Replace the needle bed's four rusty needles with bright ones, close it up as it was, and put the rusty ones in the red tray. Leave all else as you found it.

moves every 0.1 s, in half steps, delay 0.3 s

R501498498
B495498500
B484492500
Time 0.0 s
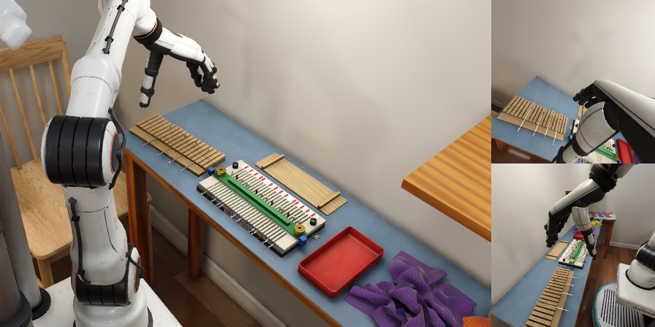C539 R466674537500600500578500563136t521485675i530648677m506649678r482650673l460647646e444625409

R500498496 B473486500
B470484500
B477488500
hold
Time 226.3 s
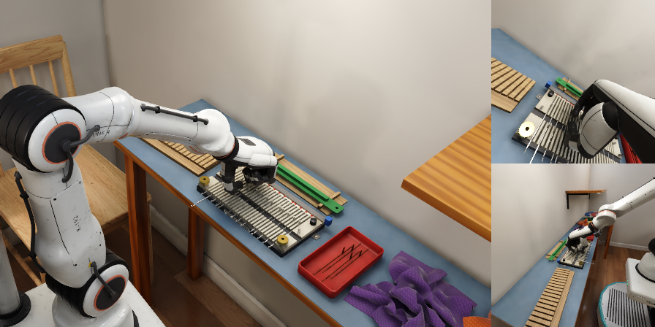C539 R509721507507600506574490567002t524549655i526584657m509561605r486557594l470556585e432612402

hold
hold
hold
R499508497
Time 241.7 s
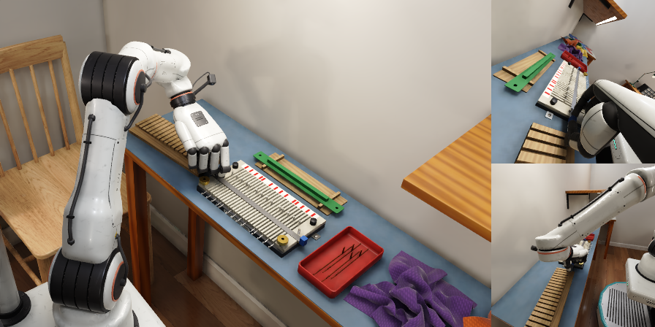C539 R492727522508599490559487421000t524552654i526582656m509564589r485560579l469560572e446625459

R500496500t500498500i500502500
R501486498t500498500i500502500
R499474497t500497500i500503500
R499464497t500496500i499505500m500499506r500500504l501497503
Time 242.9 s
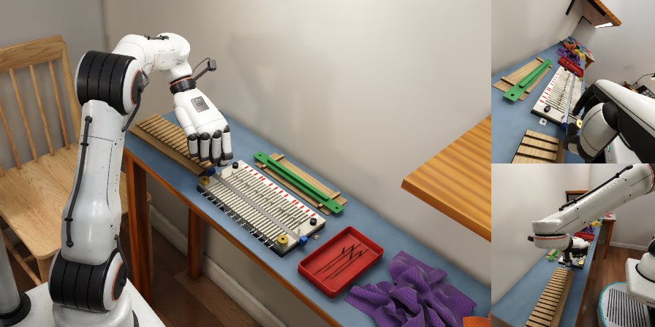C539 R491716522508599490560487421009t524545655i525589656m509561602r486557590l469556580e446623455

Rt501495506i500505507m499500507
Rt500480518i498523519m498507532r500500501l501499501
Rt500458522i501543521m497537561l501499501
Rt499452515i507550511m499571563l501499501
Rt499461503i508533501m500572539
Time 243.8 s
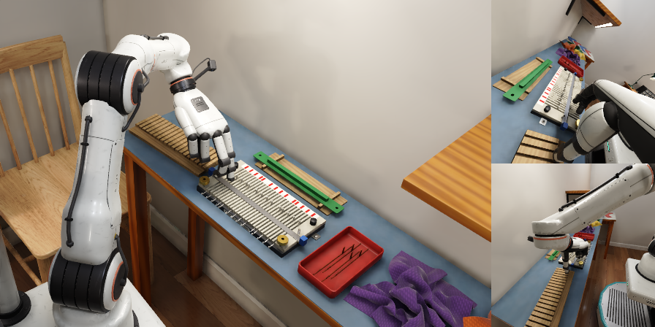C539 R492716522508599490560487421120t523493678i530644678m507625678r486557594l470555584e446623456

Rm500501500
Rt500505502i500496501m500498500
R512498497500490500500t500511502i500490501m500492500
R528498495500478500500t500515502i500486501m500488500
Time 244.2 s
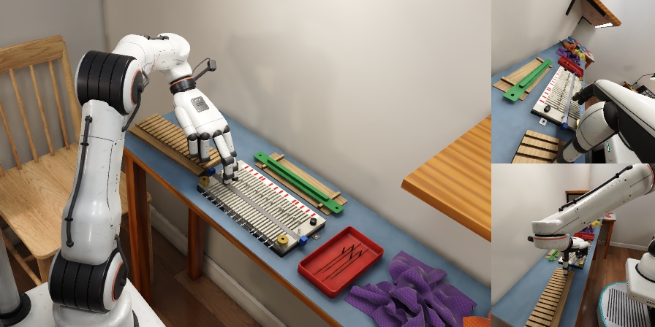C539 R492716522508599490560487421136t522484675i534648677m509649678r486557594l470555584e446623455

R535496494499472502500t500511500i500488500m500488500
R535496494501472503500i500489500m500488500
R537496494502472501500i500489500m500488500
R537496494501470498500t500502498i500489500m500488500
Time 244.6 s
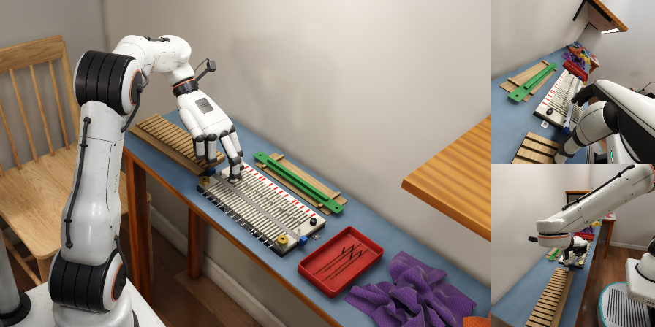C539 R497716522509599491570487430116t521498678i533634678m509638678r486557594l470555584e446621452

R537496494501470498500t500508500i500489500m500488500
R537496494500470500500t500513500i500489500m500488500
R537496494502470501500t500512500i500489500m500488500
R537498494502470501500t500511500i500488500m500488500
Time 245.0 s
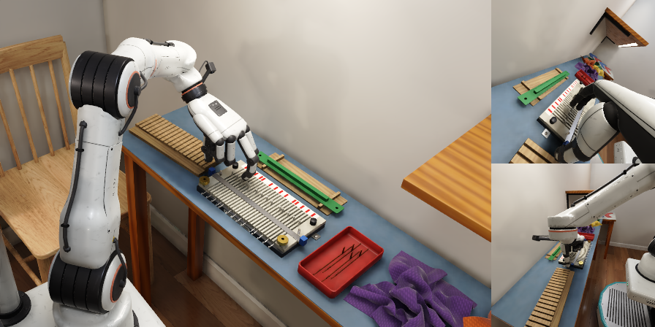C539 R504716521510599493583488445100t522502677i533622678m509624678r486557594l470555584e446619447

R538496493501470498500t500511500i500488500m500488500
R538496493501470498500t500511500i500487500m500488500
R538496493503472499500t500510500i500487500m500488500
R537496494502472501500t500510500i500487500m500488500
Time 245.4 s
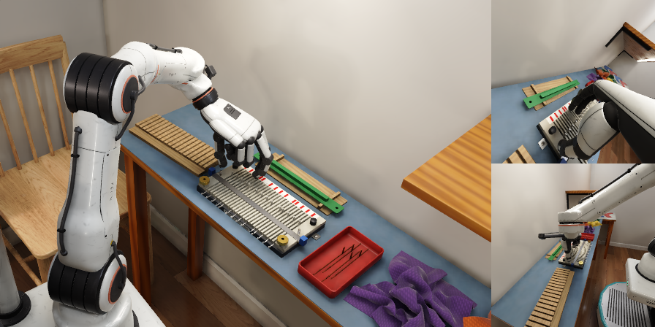C539 R512716521510599495593489465070t522516677i533607678m509609678r486557594l470555584e446616440

R537496494502470501500t500510500i500488500m500488500
R540496493501470498500t500511500i500493500m500489500
R538496493501470498500t500511500i500496500m500495500
R537496494502470501500t500512500m500497500
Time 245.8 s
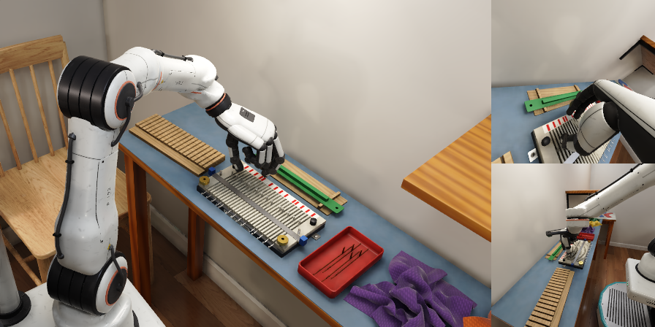C539 R520716520510599497599490487041t522529677i533591679m509594678r486557594l470555584e446614433

R537496494502472501500t500502499i500498499m500498499
R539496495503472499500t501513496i499493497m500492497r500500497l500501498
R540496493503470499500t500503500i500501500m501500500r499500500l500500501
R538496493502470501500i500502501m500502501r500500501l500500501
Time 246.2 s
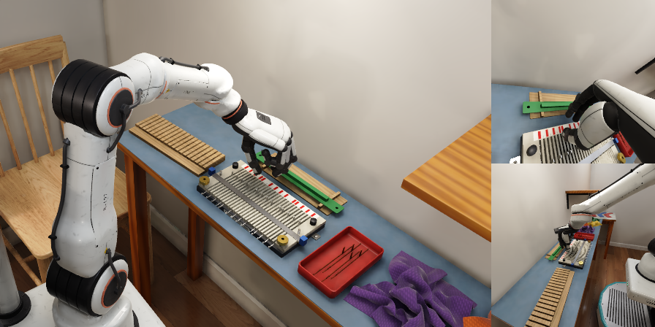C539 R529715519510600500599491510021t522543677i534585679m509586678r486557594l470555584e446613427

R537496494502472501500t499498502r500500501
R539496495502470501500t500506498i500497499m500497499r500500499l501500499
R539496495502470501500t500501500i501500500m501500500r500500499l501500500
R540496493503470499500i500501500m500501500
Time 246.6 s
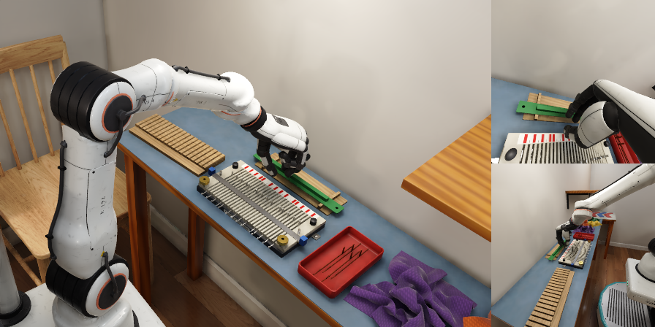C539 R538715518508600502593491535017t522547677i533585678m509585678r486557594l469555585e447613424

R537496494503474499500r500500501l500500501
R535496495502476501500i500501500
R533498495502476501500
R531498494502476501500
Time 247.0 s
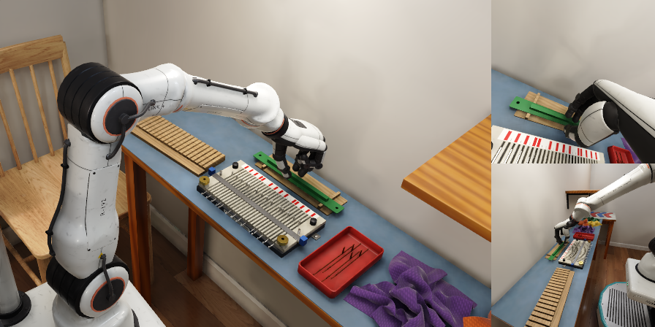C539 R545715517508600504585492552015t521548676i534584678m509585678r486557593l470555584e449613424

R528496497503478499500
R516498498
R505498498
hold
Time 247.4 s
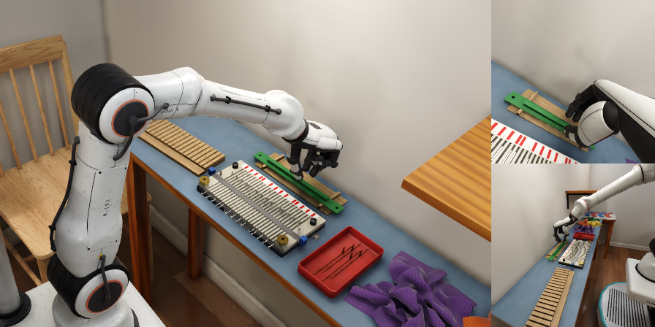C539 R553714517506600506572492568016t521547676i534585678m509585678r486557594l470555585e455614426

R499498497500500500500
hold
R498498499
R498504499
R499522497
R499538497
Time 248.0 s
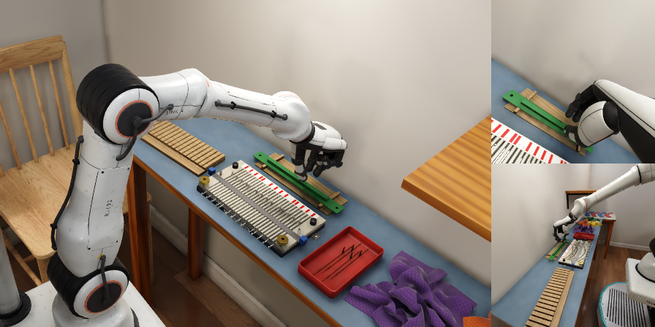C539 R554714517506600506572491569016t521547676i534585678m509585678r486557594l470555585e455614426

R499538497
R501524498
R499512497
hold
